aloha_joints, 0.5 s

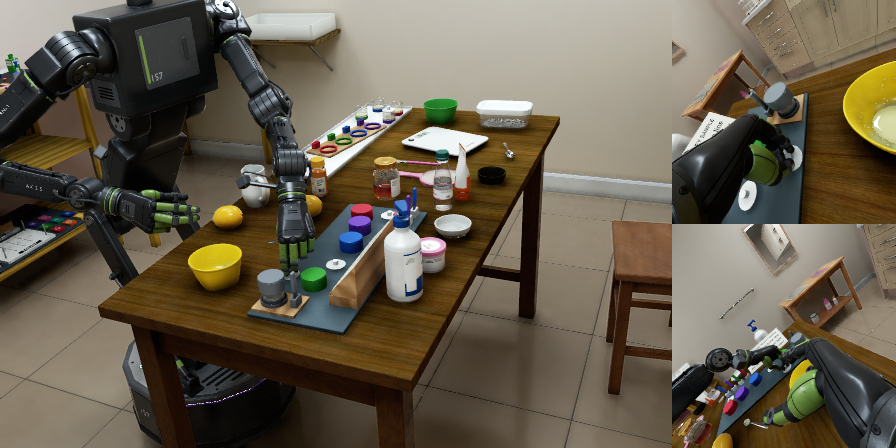R joints -35 51 -1 124 30 -1 91, 379 -222 912, 41 88 -26, 90 -43 -1, 83, tips 15 -3 125, 24 95 127, 7 96 126, -10 40 66, -21 39 60. L joints 50 -12 -47 40 35 -46 -7, 583 -137 781, 0 -7 -100, -72 69 -5, 0, tips 15 -37 123, 24 -57 126, 6 -49 123, -10 -43 56, -22 -42 51. Torso joints 439. Base. Camera 1536 -994 1514, -61 65 -45, 75 65 -9
[0.872, -0.215, -0.822, 0.702, 0.619, -0.799, -0.122, 0.00, 0.015, -0.037, 0.123, 0.024, -0.057, 0.126, 0.006, -0.049, 0.123, -0.010, -0.043, 0.056, -0.022, -0.042, 0.051, -0.611, 0.897, -0.017, 2.163, 0.526, -0.011, 1.591, 0.87, 0.015, -0.003, 0.125, 0.024, 0.095, 0.127, 0.007, 0.096, 0.126, -0.010, 0.040, 0.066, -0.021, 0.039, 0.060, 0.439, 0.000, 0.000, 0.000]

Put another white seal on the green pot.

[0.892, -0.191, -0.881, 0.734, 0.657, -0.809, -0.080, 0.00, 0.016, -0.045, 0.121, 0.022, -0.050, 0.124, 0.006, -0.047, 0.123, -0.010, -0.044, 0.056, -0.021, -0.042, 0.051, -0.612, 0.897, -0.014, 2.166, 0.526, -0.013, 1.591, 0.87, 0.015, -0.003, 0.125, 0.024, 0.100, 0.125, 0.007, 0.096, 0.126, -0.010, 0.040, 0.066, -0.021, 0.039, 0.060, 0.438, 0.000, 0.000, 0.000]
